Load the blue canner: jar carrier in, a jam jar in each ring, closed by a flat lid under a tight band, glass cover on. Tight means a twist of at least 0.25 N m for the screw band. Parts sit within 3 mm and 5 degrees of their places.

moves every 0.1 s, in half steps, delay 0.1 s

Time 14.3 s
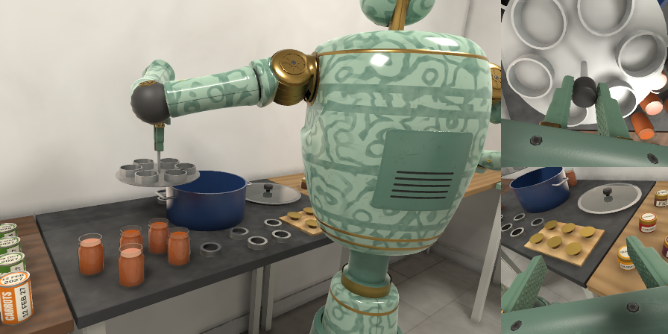C514 R637576550408530526527500596090e710540469 L438561524500600500529500404025e445518453

L612488569500568500500
L612494569501562498500
L604502564501554498500
L576514546500544500500
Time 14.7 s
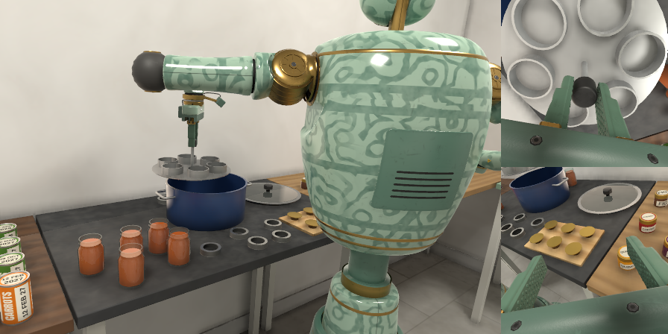C514 R637576550408530526527500596090e710540469 L461561538500600500483500401025e443497469

L546524525501532498500
L520524510501518498500
L504516502
R501500498 L500506500
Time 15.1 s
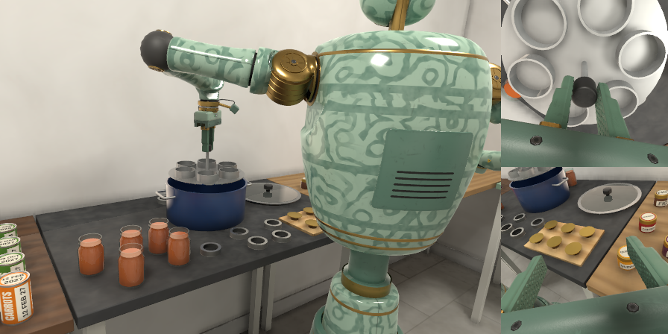C514 R637576550408530526527500596090e709540469 L467566542500600500468500405025e444491476

hold
hold
hold
L501512498
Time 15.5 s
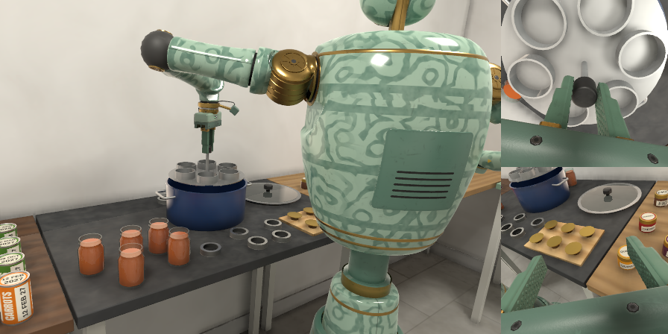C514 R637576550408530526527500596090e709540469 L467566542500600500468500405025e444491476

L503526499500502500500
L503536499
L501540498
L501538498
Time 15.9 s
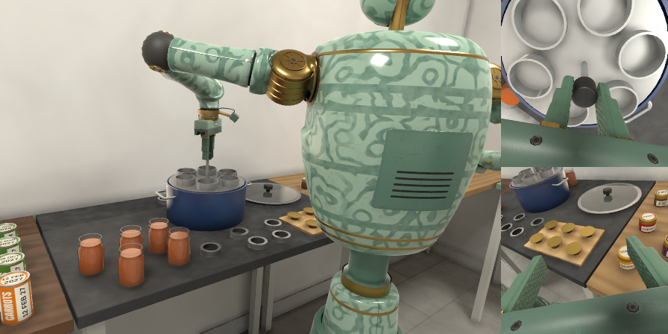C514 R637576550408530526527500596090e709540469 L468574542500600500467500406025e445492479

L500530500
L500514500
L501502498
hold
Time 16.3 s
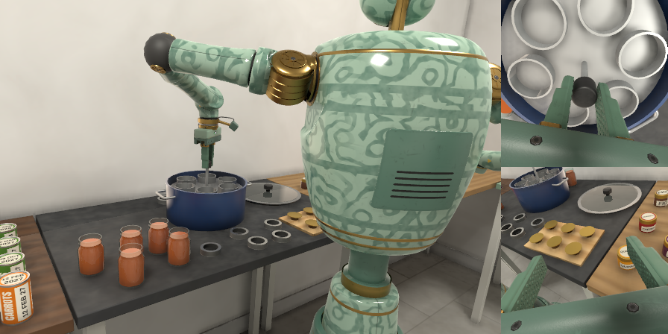C514 R637576550408530526527500596090e709540469 L468579542500600500467500406025e445492481

hold
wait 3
L502494501
hold
hold
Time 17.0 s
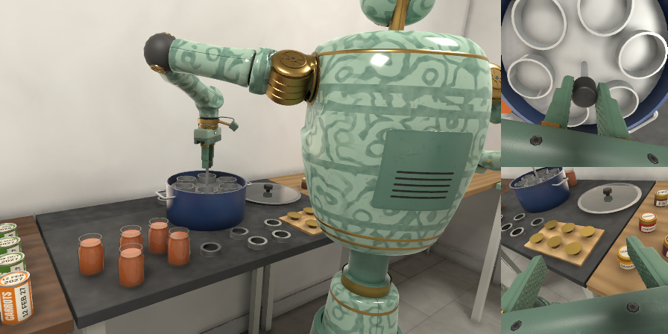C514 R637576550408530526527500596090e709540469 L468579542500600500467500406025e445492481

hold
L501532498
L501568498
L501580498e516496556
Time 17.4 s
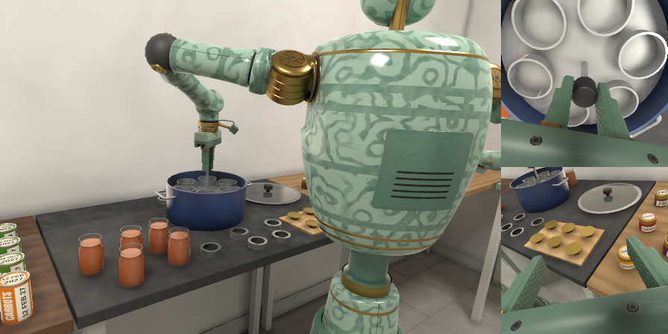C514 R637576550408530526527500596090e709540469 L468586542500600500467500405025e446493484

L500574500e521492565
L498558499e521494556
L499540497e519494544
L499520497e514494529
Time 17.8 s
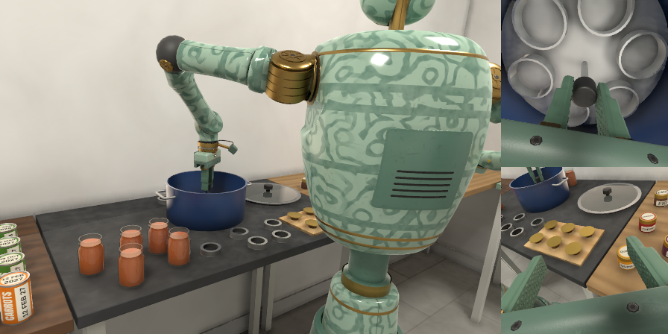C514 R637576550408530526527500596090e709540469 L468600542501600500467500405025e450491496

L499508497e510496519
L500502500
hold
hold
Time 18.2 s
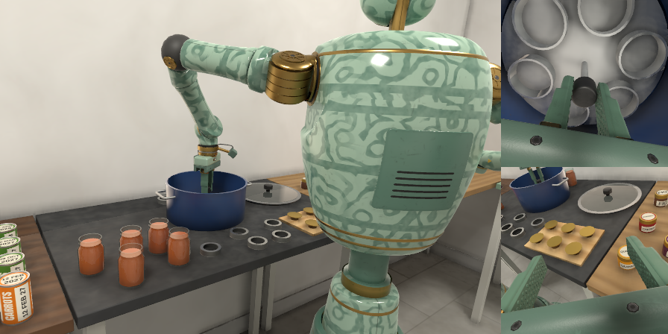C514 R637576550408530526527500596090e709540469 L468601542500600500467500405025e451490499

hold
L500498500
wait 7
L500500500500500500540
L500500500500500500540
L501500498500500500534
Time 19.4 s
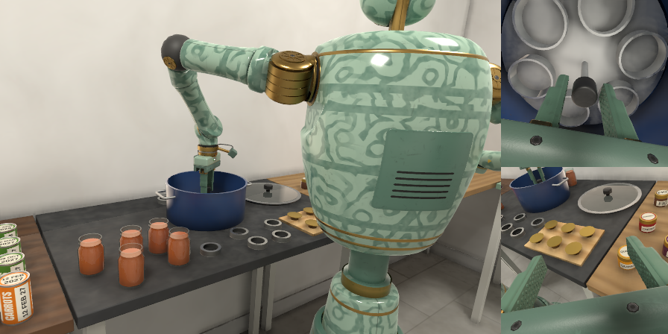C514 R637576550408530526527500596090e709540469 L468601542500600500467500405065e451491499

hold
L500496500
L500482500
L501464498
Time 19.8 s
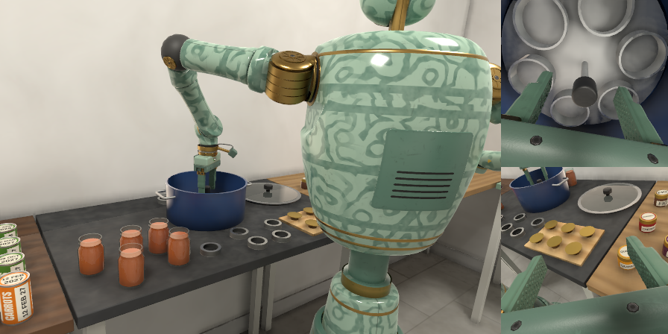C514 R637576550408530526527500596090e709540469 L468600542500600500467500405070e451490498

L501438498
L501416498
L500406500
L500408500
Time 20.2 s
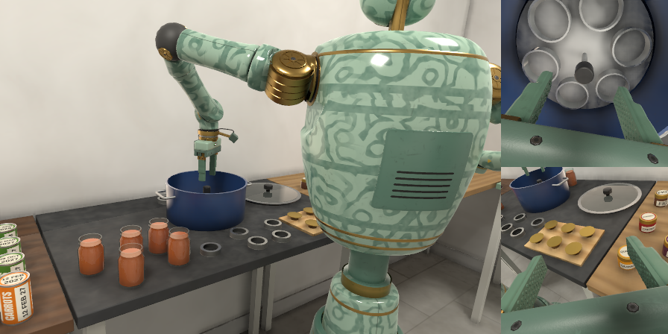C514 R637576550408530526527500596090e709540469 L468583542500600501467501405070e449482488

L500426500
L501450498
L500476500
hold
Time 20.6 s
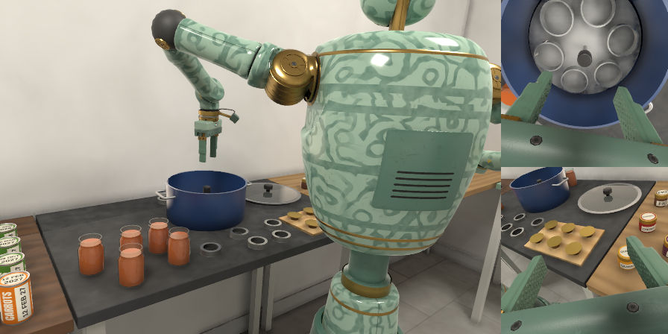C514 R637576550408530526527500596090e709540469 L468572542500600500467500405070e449478483

hold
hold
L501498498
L497498497500498500500
L492498493500494500500
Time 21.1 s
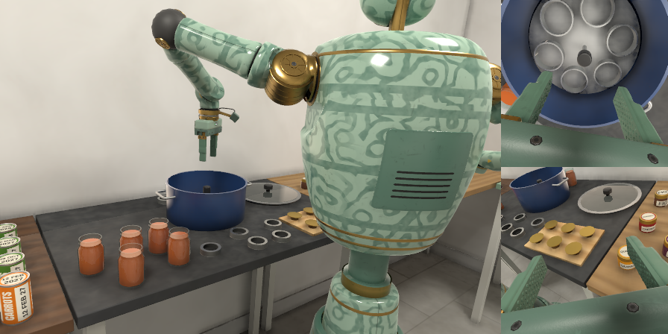C514 R637576550408530526527500596090e709540469 L468572542500600500467500405070e449478483

L487496488500486500500
L483496482500480500500e491512475
L483496478498476499500e488518467
L482500471497470497500e487524462
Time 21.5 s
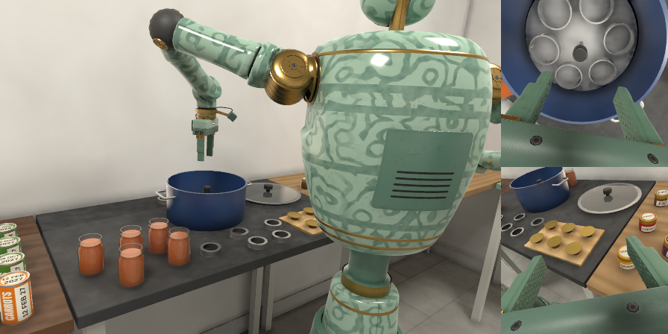C514 R637576550408530526527500596090e709540469 L465571539500600500479500402070e447480478

L484502470498464495500e487530458
L491506468496462494500e488532456
L499512470494462493500e488542461
L511516474495462491500e489552463
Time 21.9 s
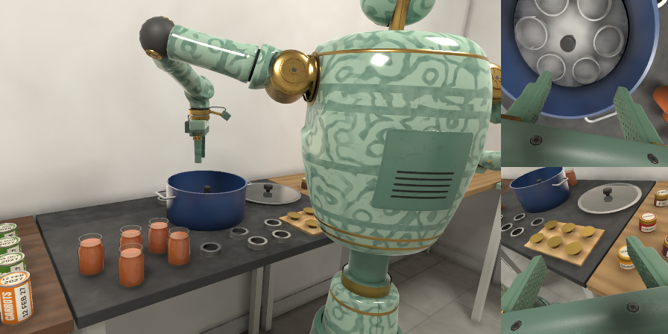C514 R637576550408530526527500596090e709540469 L462572532505600498506498400070e444488468

L523518479494462489500e492562473
L538522487493464486500e494570483
L549522496492470488500
Re501500498 L561520505492474488500e501578509
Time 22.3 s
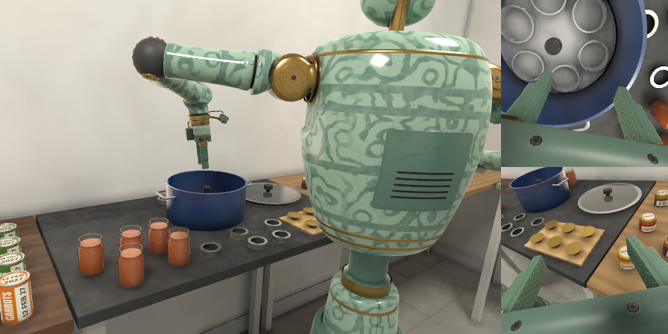C514 R637576550408530526527500596090e709540469 L468576529515599496533492406070e443503464

L569516515491478490500e505574526
L576506526492482493500e508570538
L578500532493488495500e512560550
L577494533496492500500e516546562
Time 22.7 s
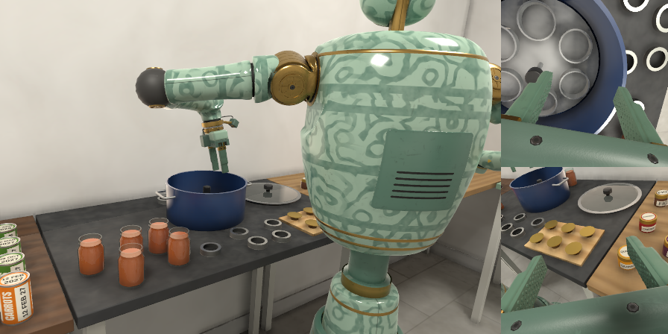C514 R637576550408530526527500596090e710540469 L484579533522597493546483413070e445518472

L573488538498496504500e518536568
L569482539499498508500e521528571
L561476536500498511500e523514572
L553474534504500512500e523502570
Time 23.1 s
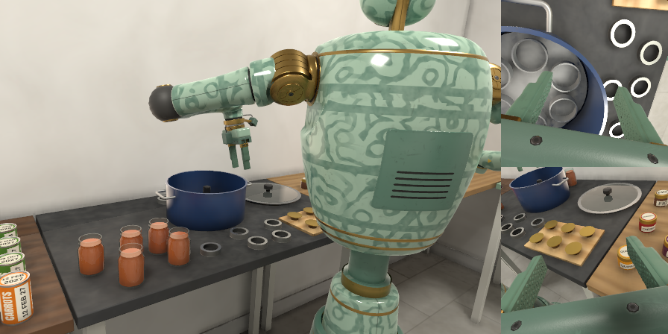C514 R637576550408530526527500596090e710540469 L499576541518598492549484414070e449524488

L547474532506502513500e521494565
L540472529507502514500e522490558
L531474525507500514500e519488549
L525478519506500511500e518486540
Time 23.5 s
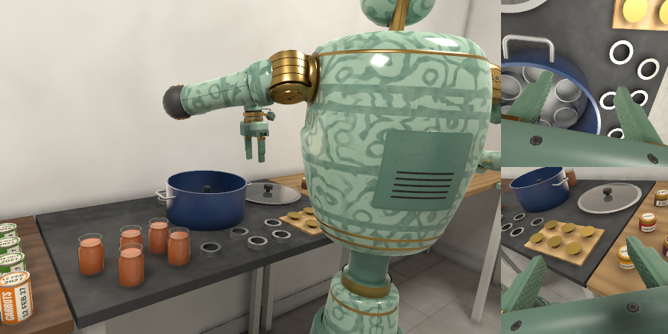C514 R637576550408530526527500596090e710540469 L509570548507600496550493413070e454522501

L518482514507502509500e514488529
L511486511505502509500e509490521
L506492507
hold
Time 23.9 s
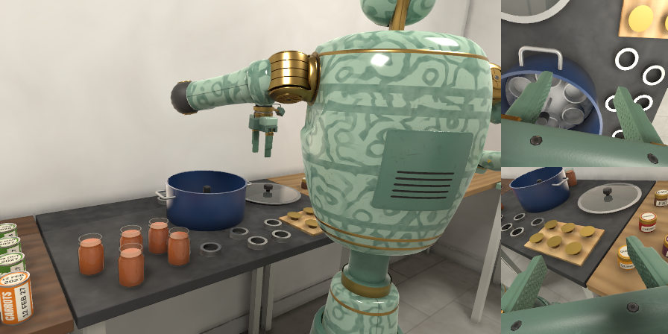C514 R637576550408530526527500596090e710540469 L512567551500600500549500413070e456520506

hold
hold
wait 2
L499500497
hold
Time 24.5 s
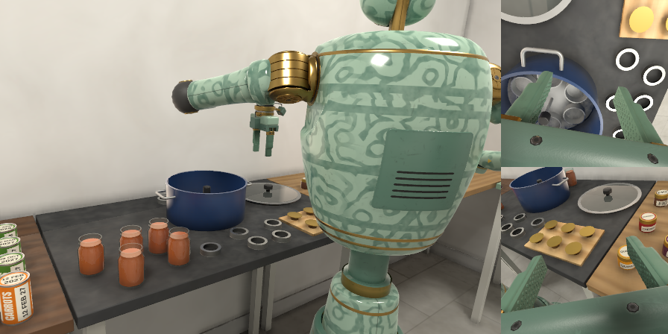C514 R637576550408530526527500596090e710540469 L512567551500600500549500413070e456520506

hold
hold
L518508503502492501500
L540518508502482501500
L569532515500474500500
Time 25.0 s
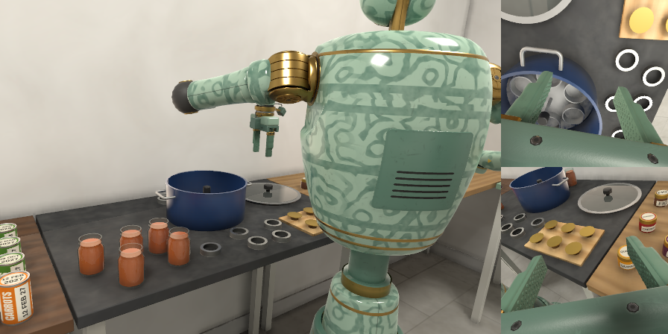C514 R637576550408530526527500596090e710540469 L515568551500600500553500415070e459521509

L593544520500466500500
L608552522500460500500
L611554523500458500500
L614554522501456498500e594540555
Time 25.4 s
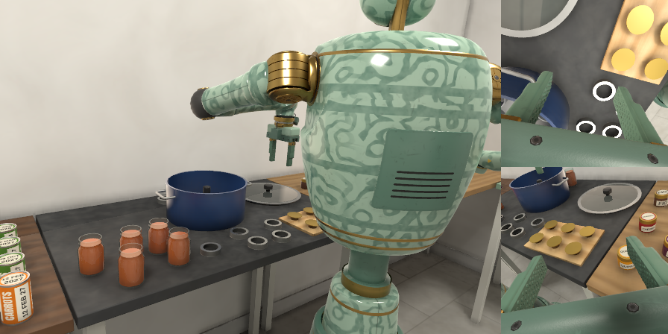C514 R637576550408530526527500596090e710540469 L536578556499600499574500432070e475527524

L614556522503454499500e598542546
L611562523503454499500e602542537
L606568521501456498500
L594576519501460498500
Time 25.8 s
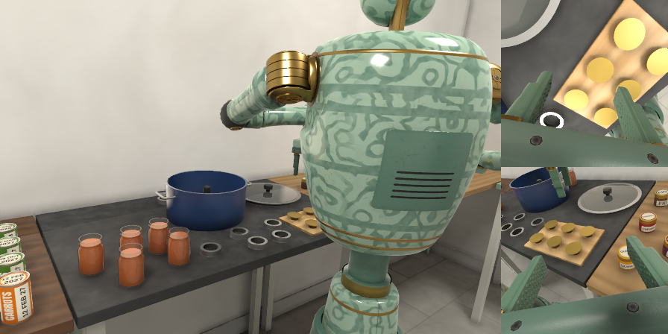C514 R637576550408530526527500596090e710540469 L560592561499600499592500461070e497536532

L578582514503466499500
L548572509503472499500
L520556504503480499500
L506536502
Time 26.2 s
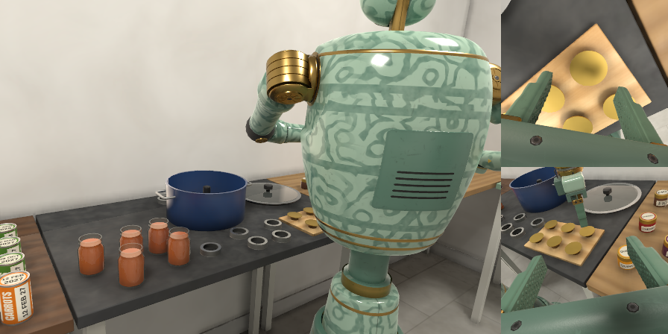C514 R638576550408530526527500596090e710540469 L574608564499600499599501484070e511544531

L500522500
L500510500
hold
hold
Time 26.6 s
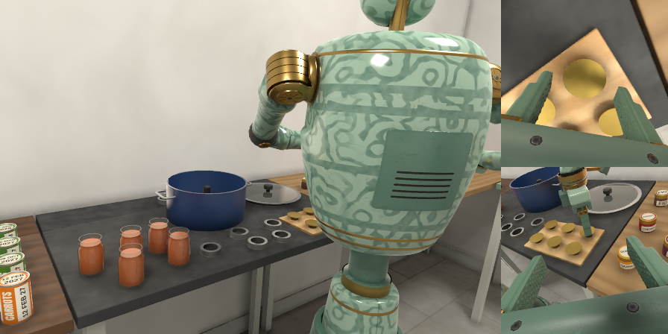C514 R637576550408530526527500596090e710540469 L574612564500600500599500486070e512545530

L500516500
L499532502
L499530502
L500518500
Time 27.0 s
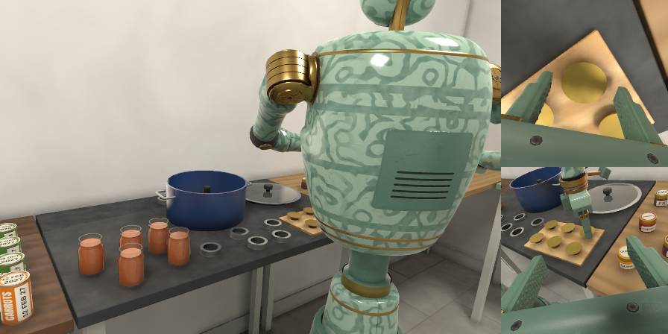C514 R637576550408530526527500596090e710540469 L574616564500600500599500486070e513547529

hold
L498500499
hold
hold
L500500500500498500460
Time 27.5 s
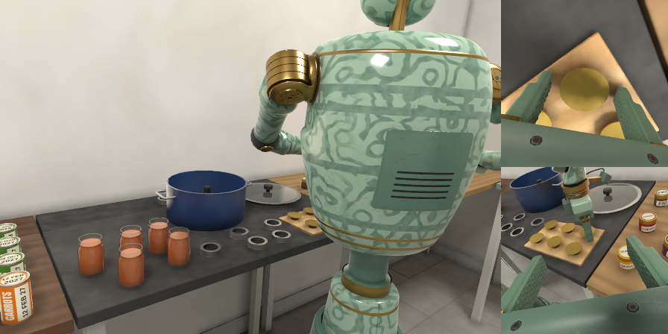C514 R637576550408530526527500596090e710540469 L574618564500600500599500486070e513548529

L500500500500498500460
L500500500500500500460
L500498500500500500490
L500496500500500500490
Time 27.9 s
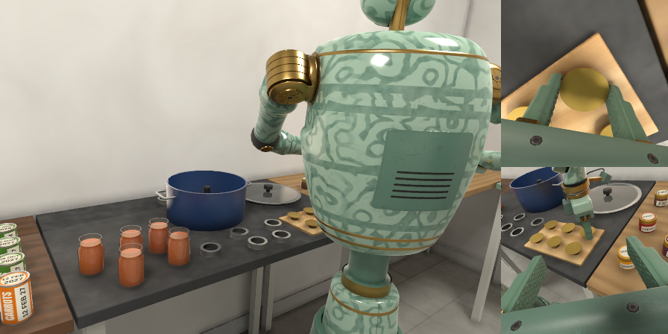C514 R637576550408530526527500596090e710540469 L574618564500600500599500487050e513548529

L498476499500500500490
L491454501
L464436505500502500500
L431426511498504499500
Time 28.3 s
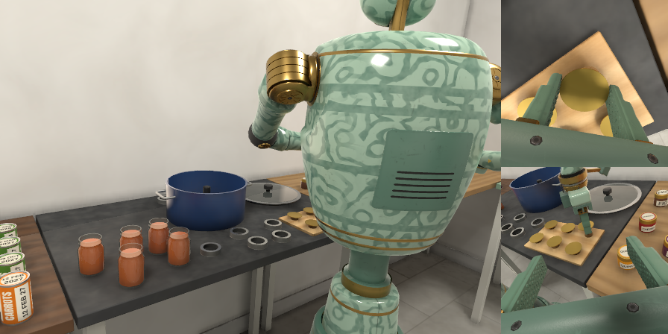C514 R638576550408530526527500596090e710540469 L571609565500600501599500486050e508544530

L399432515498504499500
L378444520
L371456521499504502500
L368462522499506502500
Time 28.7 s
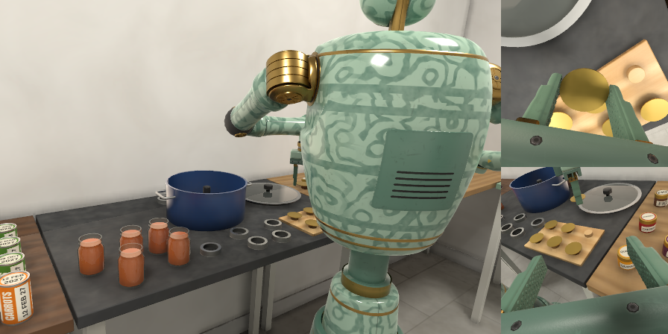C514 R637576550408530526527500596090e710540469 L547596569500600501599500483050e487536528

L366468521
L364470522500504500500
L365470523500506500500
L366470521499506502500e447480459
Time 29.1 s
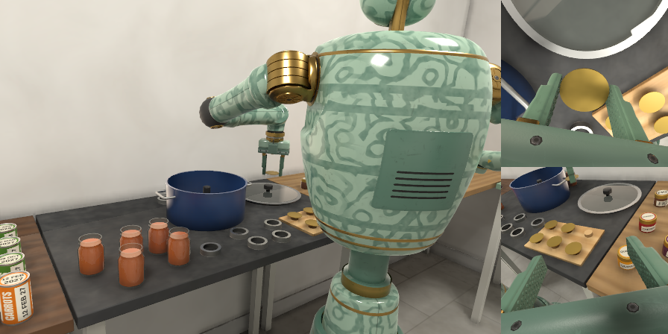C514 R637576550408530526527500596090e710540469 L517590574500600500598500479050e470529519

L368470522499504502500
L366472521499504502500
L366470521
L368472522502504501500
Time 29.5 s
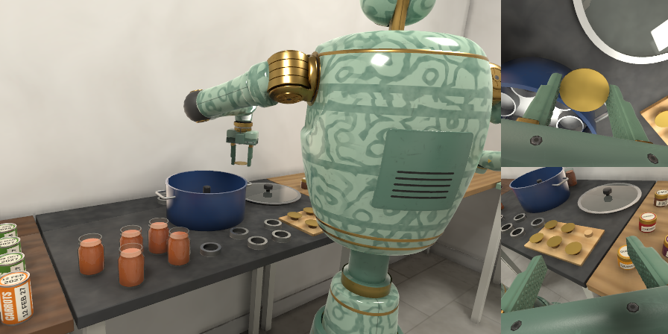C514 R637576550408530526527500596090e710540469 L488583579500600500597500476050e462525511

L368478522502504501500
L366484521
L373498522499502502500
L388514521
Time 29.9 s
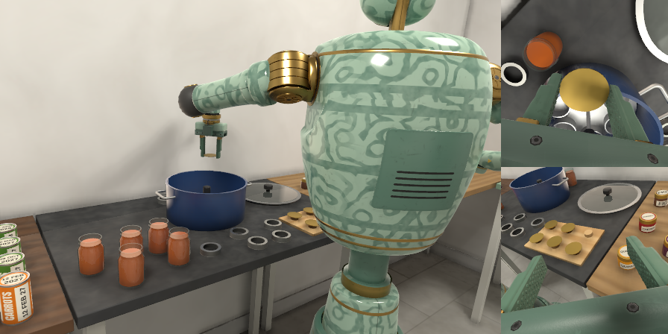C514 R637576550408530526527500596090e710540469 L459580584501600500597499474050e461522512

L426534513
L461544506
L486536503
L499524502
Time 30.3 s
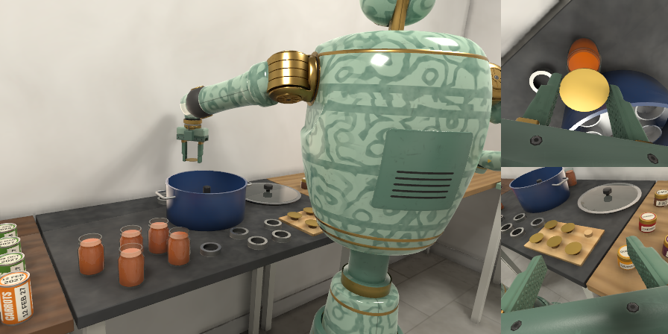C514 R637576550408530526527500596090e710540469 L448588585500600500597500474050e465524516

L502512501
L500504500
hold
hold
L503522499501500503500
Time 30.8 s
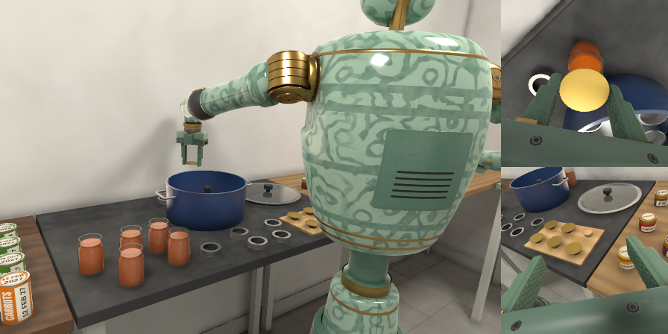C514 R637576550408530526527500596090e710540469 L448589586500600500597500474050e466525516

L503544499
L500546500
L500534500
L500522500
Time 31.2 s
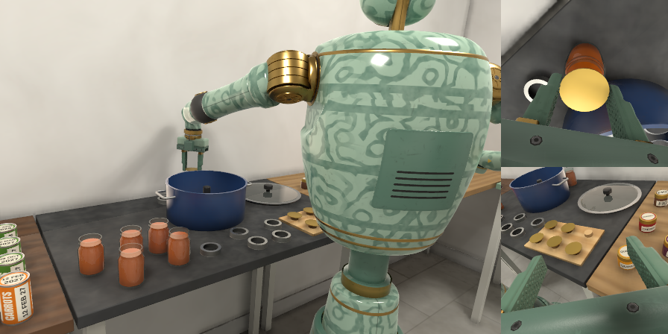C514 R637576550408530526527500596090e710540469 L448598586499600500597501474050e469528518

L500512500
hold
hold
L501500498
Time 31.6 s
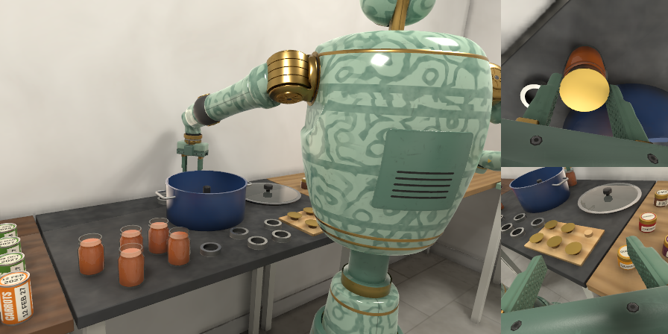C514 R637576550408530526527500596090e710540469 L448600586499600500596501474050e470529518

hold
L500500500500500500520
hold
L500498500
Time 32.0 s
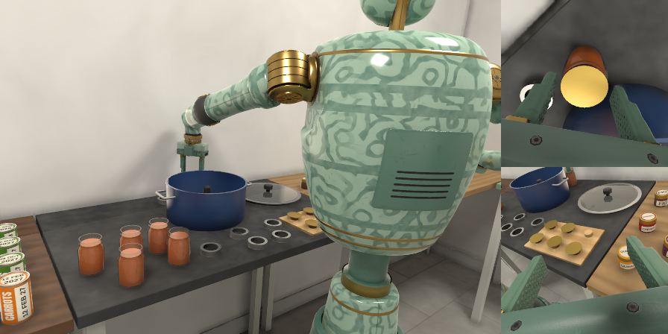C514 R637576550408530526527500596090e710540469 L448600586499600500596501474070e470529518

hold
L501496498
L501476498
L501454498
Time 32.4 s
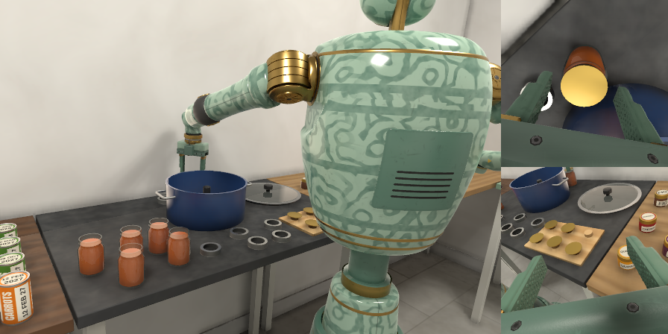C514 R637576550408530526527500596090e710540469 L448598586499600500596501474070e469528517

L505434498
L517424496
L553438487
L590464476e469490466
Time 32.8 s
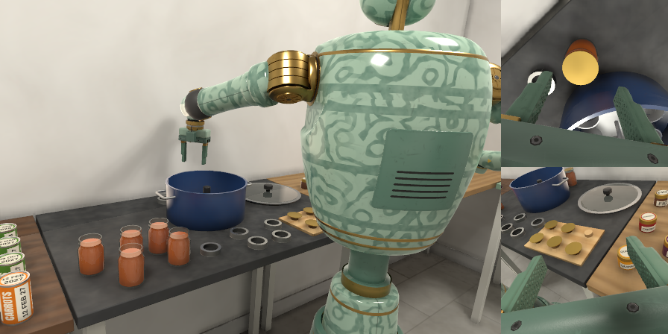C514 R637576550408530526527500596090e710540469 L453584584498600501596502474070e462524512

L614486469
L629498464
L634506462
L633512463
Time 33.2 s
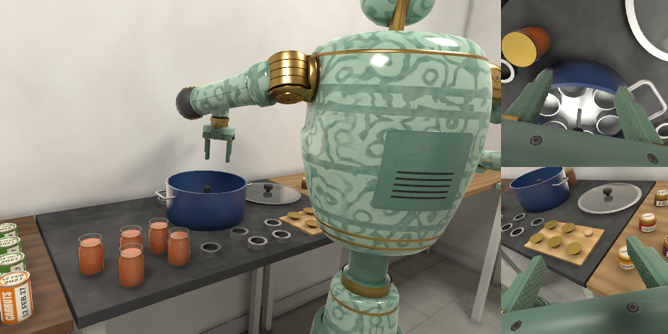C514 R637576550408530526527500596090e710540469 L480582577498600501597502474070e459524508

L635514464
L635514464
L635514464
L635516464
